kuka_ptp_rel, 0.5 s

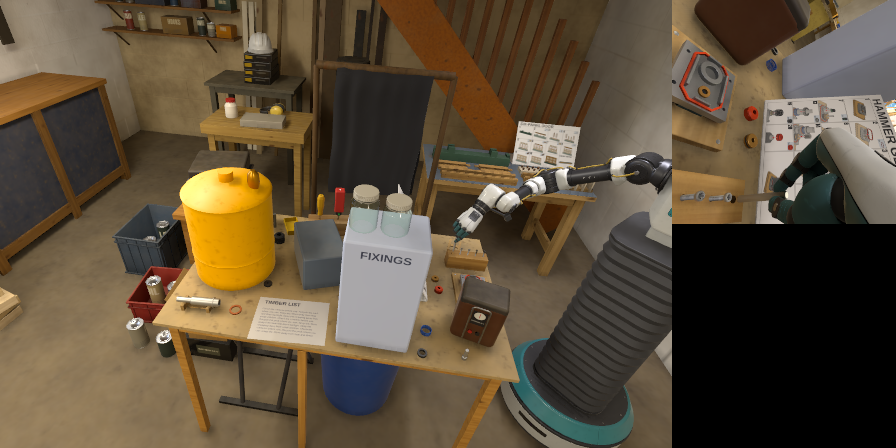R joints -3 57 97 48 -46 -19, 473 -533 138, 19 -33 -92, 93 36 7, 0, tips 15 38 124, 16 55 126, 6 45 63, -10 43 56, -22 41 51. Torso joints 410. Base. Camera 1617 149 1038, -49 -65 -57, -82 57 5

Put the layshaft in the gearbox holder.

PTP_REL {A1 1.55, A2 -2.17, A3 2.60, A4 -5.06, A5 -3.92, A6 4.50}
